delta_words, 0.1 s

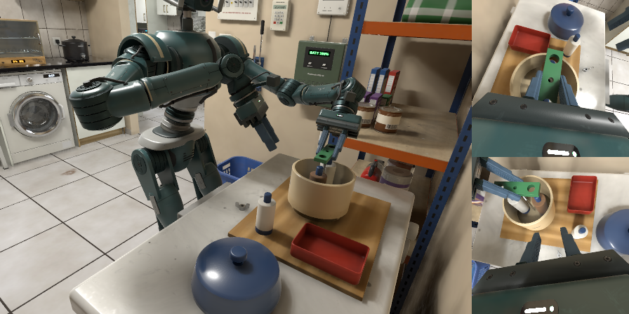R 107 258 675, 57 81 -14, -24 0 -97, 40. L 261 294 705, -38 70 -60, -84 0 54, 31. Base. Camera 1325, 2 41 91, 100 -6 0

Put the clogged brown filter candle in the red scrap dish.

R away 1 L right 6 up 27 away 27 ccw 5 close 31 B500500500
